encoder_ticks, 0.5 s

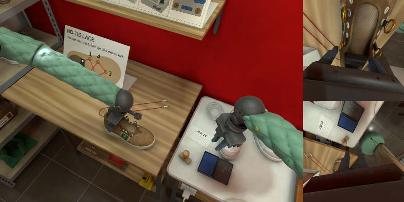R joints 106 81 -113 123 -78 79 102, 570 -431 196, -11 24 -97, -90 -44 0, 24. L joints 100 20 -121 112 84 -78 -11, 641 17 72, 7 30 -95, -97 23 0, 90. Torso joints 662. Base. Camera 151 -287 928, 60 16 -79, 24 -97 -1
3252,2973,763,3443,1166,2943,3211,24,3182,2271,670,3326,3000,1158,1920,90,662,0,0,2048

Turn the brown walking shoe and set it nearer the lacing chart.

3252,2973,763,3443,1166,2943,3211,24,3183,2269,669,3327,2997,1156,1925,80,662,0,0,2048
